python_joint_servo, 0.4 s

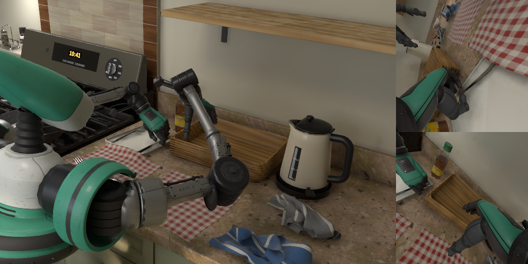R joints 95 39 -57 98 -121 97 -132, 585 -145 1076, 0 0 -100, 100 0 0, 96, tips 15 -12 123, 21 106 124, 4 106 125, -13 107 122, -28 104 102. L joints 98 13 -82 32 121 -76 -101, 689 62 930, 33 -12 -94, 33 95 0, 8, tips 17 -31 106, 18 -63 108, 7 -43 74, -10 -40 66, -22 -39 60. Torso joints 200. Base. Camera -503 -729 1638, 80 42 -42, 48 -87 4
right.servo_j([1.653, 0.679, -0.992, 1.713, -2.115, 1.694, -2.310])
right.gripper.move(0.096)
right.move_thumb(0.015, -0.012, 0.123)
right.move_index(0.021, 0.106, 0.124)
right.move_middle(0.004, 0.106, 0.125)
right.move_ring(-0.013, 0.107, 0.122)
right.move_little(-0.028, 0.104, 0.102)
left.servo_j([1.713, 0.225, -1.428, 0.561, 2.113, -1.321, -1.766])
left.gripper.move(0.008)
left.move_thumb(0.017, -0.031, 0.106)
left.move_index(0.018, -0.063, 0.108)
left.move_middle(0.007, -0.043, 0.074)
left.move_ring(-0.010, -0.040, 0.066)
left.move_little(-0.022, -0.039, 0.060)
torso.move(0.200)
base.move(0.000, 0.000, 0.000)

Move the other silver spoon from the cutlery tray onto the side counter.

right.servo_j([1.653, 0.678, -0.992, 1.712, -2.115, 1.693, -2.310])
left.servo_j([1.707, 0.205, -1.425, 0.524, 2.111, -1.324, -1.786])
left.move_thumb(0.017, -0.030, 0.106)
left.move_middle(0.006, -0.043, 0.074)
left.move_little(-0.021, -0.039, 0.059)
